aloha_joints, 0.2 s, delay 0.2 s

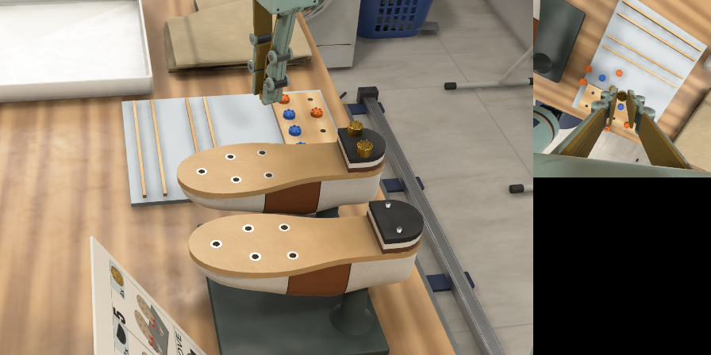R joints 32 22 117 -1 40 -51, 564 -343 998, 2 -3 -100, 34 -94 3, 20. Torso joints 45. Base. Camera 818 810 1737, -17 -77 -62, -98 18 5
[0.564, 0.377, 2.045, -0.023, 0.691, -0.891, 0.12, 0.045, 0.000, 0.000, 0.000]

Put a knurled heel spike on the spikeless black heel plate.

[0.465, 0.266, 2.099, -0.004, 0.774, -1.483, 0.06, 0.045, 0.000, 0.000, 0.000]
